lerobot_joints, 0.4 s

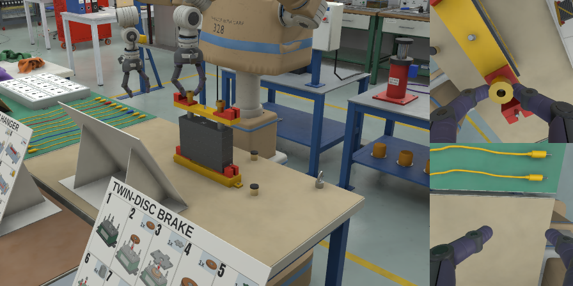R joints 106 55 -125 123 -67 -4 -25, 303 -349 946, 0 0 -100, -100 0 0, 64, tips 0 -19 146, 0 62 147. L joints 127 -2 -129 95 -47 33 -22, 389 86 1065, 0 0 -100, 88 -48 0, 21, tips 0 19 145, 0 -19 146. Torso joints 584. Base. Camera 1327 1154 1510, -64 -65 -40, -71 70 -1
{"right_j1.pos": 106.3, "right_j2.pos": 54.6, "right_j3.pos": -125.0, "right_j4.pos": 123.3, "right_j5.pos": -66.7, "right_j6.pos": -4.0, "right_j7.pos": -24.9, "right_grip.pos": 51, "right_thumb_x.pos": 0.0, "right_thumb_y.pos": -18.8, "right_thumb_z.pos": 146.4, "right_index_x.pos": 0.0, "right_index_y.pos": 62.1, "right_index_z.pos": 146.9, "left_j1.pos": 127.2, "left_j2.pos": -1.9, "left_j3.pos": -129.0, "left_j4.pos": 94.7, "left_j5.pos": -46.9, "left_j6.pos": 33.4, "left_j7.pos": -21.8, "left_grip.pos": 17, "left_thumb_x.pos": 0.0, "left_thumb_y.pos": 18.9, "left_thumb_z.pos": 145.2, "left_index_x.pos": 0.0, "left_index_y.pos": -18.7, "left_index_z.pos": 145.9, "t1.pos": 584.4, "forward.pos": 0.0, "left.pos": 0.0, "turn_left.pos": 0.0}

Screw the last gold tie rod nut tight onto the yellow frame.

{"right_j1.pos": 106.2, "right_j2.pos": 54.5, "right_j3.pos": -125.0, "right_j4.pos": 123.2, "right_j5.pos": -66.6, "right_j6.pos": -4.0, "right_j7.pos": -24.9, "right_grip.pos": 51, "right_thumb_x.pos": 0.0, "right_thumb_y.pos": -19.0, "right_thumb_z.pos": 145.6, "right_index_x.pos": 0.0, "right_index_y.pos": 62.0, "right_index_z.pos": 146.9, "left_j1.pos": 128.1, "left_j2.pos": -2.3, "left_j3.pos": -130.4, "left_j4.pos": 95.2, "left_j5.pos": -44.9, "left_j6.pos": 33.7, "left_j7.pos": -75.6, "left_grip.pos": 5, "left_thumb_x.pos": 0.0, "left_thumb_y.pos": -9.1, "left_thumb_z.pos": 130.8, "left_index_x.pos": 0.0, "left_index_y.pos": 20.4, "left_index_z.pos": 122.2, "t1.pos": 585.0, "forward.pos": 0.1, "left.pos": -0.2, "turn_left.pos": 0.0}
